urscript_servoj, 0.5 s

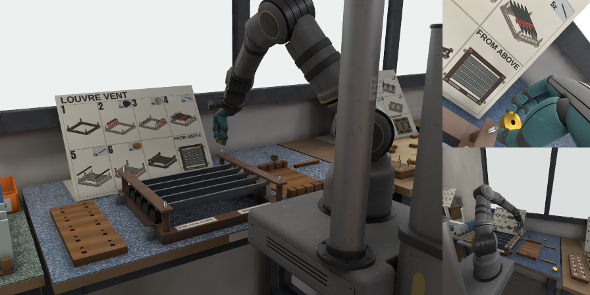R joints -47 31 -52 107 43 20 -19, 557 17 121, 1 0 -100, 98 -18 1, 21, tips 13 22 104, 20 55 105, 6 56 105. Torso joints 521. Base. Camera -466 625 421, 83 -49 -26, -51 -86 -1
servoj([-0.8135, 0.5369, -0.9051, 1.8698, 0.7507, 0.3450, -0.3397])
rq_move(190)
set_thumb([0.013, 0.022, 0.104])
set_index([0.020, 0.055, 0.105])
set_middle([0.006, 0.056, 0.105])
set_torso([0.521])
set_base([0.000, 0.000, 0.0000])

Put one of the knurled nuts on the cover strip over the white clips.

servoj([-0.8051, 0.5447, -0.8850, 1.8747, 0.7614, 0.3306, -0.3440])
rq_move(238)
set_thumb([0.013, 0.029, 0.103])
set_index([0.019, 0.052, 0.104])
set_middle([0.005, 0.051, 0.104])
set_base([0.000, 0.000, 0.0002])
